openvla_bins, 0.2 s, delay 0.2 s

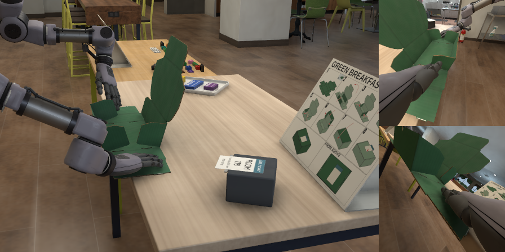R -161 164 1231, 19 80 57, 58 -57 59, 30, tips 56 104 74, 30 143 97, 5 154 101, -20 145 97, -44 122 85. L -353 -97 1633, -52 85 8, -70 -47 53, 29, tips 55 -104 74, 30 -143 97, 5 -154 102, -20 -144 98, -44 -122 85. Base. Camera 1345, 1 -94 -35

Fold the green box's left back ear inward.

128 128 128 128 128 128 39 128 128 128 128 128 128 128 127 129 128 128 128 128 128 128 148 119 155 132 150 125 79 128 128 128 128 128 128 128 128 128 128 128 128 128 128 128 128 128 128
